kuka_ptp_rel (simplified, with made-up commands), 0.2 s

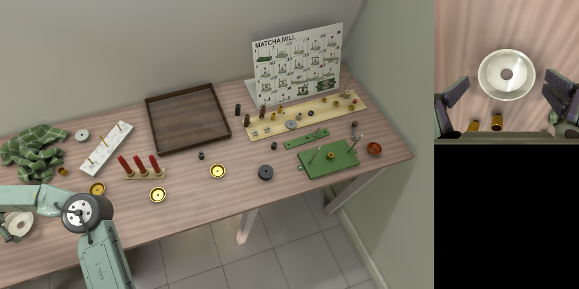R joints -25 104 -96 73 -75 89 -33, 511 542 33, 0 -1 -100, 75 66 0, 120. Torso joints 613. Base. Camera 384 -168 941, 50 8 -86, 15 -99 -1

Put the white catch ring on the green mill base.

PTP_REL {A1 0.20, A2 -0.71, A3 -0.52, A4 0.49, A5 -0.57, A6 -0.82, A7 0.17}
GRIP(120.0)
